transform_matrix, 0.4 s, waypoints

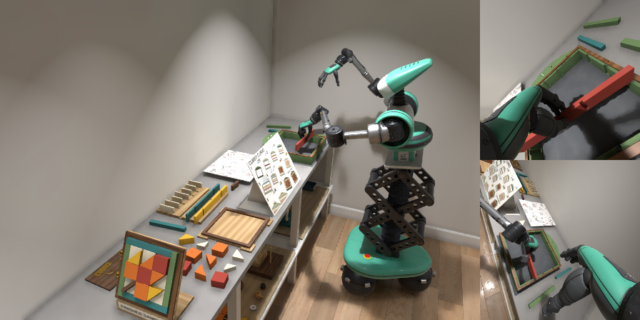R 499 -252 409, -1 0 -100, 82 57 -1, 96, tips 15 -12 123, 21 106 124, 4 106 125, -13 107 122, -28 104 102. L 586 -69 99, -2 4 -100, -100 8 2, 7, tips 16 -35 124, 24 -57 125, 6 -57 125, -10 -43 56, -22 -42 51. Base. Camera -36 2277 1089, 38 -82 -43, -91 -42 0
right matrix: -0.572 0.820 -0.008 0.499 0.820 0.572 -0.001 -0.252 0.004 -0.007 -1.000 0.409; gripper: 0.096; thumb: 0.015 -0.012 0.123; index: 0.021 0.106 0.124; middle: 0.004 0.106 0.125; ring: -0.013 0.107 0.122; little: -0.028 0.104 0.102
left matrix: -0.078 -0.997 -0.021 0.586 -0.996 0.077 0.037 -0.069 -0.035 0.023 -0.999 0.099; gripper: 0.007; thumb: 0.016 -0.035 0.124; index: 0.024 -0.057 0.125; middle: 0.006 -0.057 0.125; ring: -0.010 -0.043 0.056; little: -0.022 -0.042 0.051
base: 0.000 0.000 0.000

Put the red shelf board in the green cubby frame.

right matrix: -0.574 0.819 -0.002 0.499 0.819 0.574 -0.004 -0.252 -0.002 -0.004 -1.000 0.409
left matrix: -0.072 -0.997 -0.029 0.586 -0.997 0.071 0.036 -0.069 -0.034 0.031 -0.999 0.091; gripper: 0.000; thumb: 0.016 -0.043 0.122; index: 0.023 -0.052 0.124; middle: 0.006 -0.053 0.124
